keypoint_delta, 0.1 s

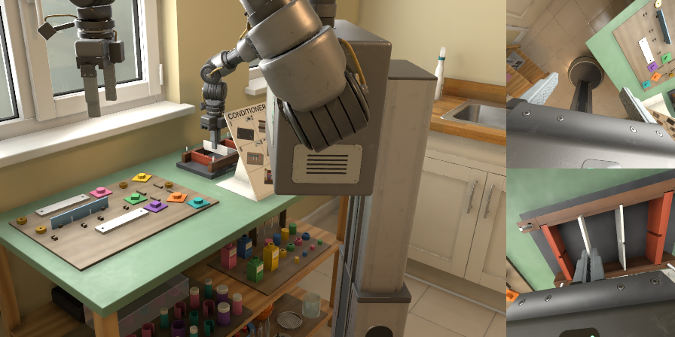R -127 613 1693, 0 100 0, 63 0 77, 3. L -281 241 896, 0 100 0, -2 0 100, 110. Base. Camera 693, 1 38 92, 100 -2 0

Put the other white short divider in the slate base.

R500506500503499503497499496 L500500500 B500500500
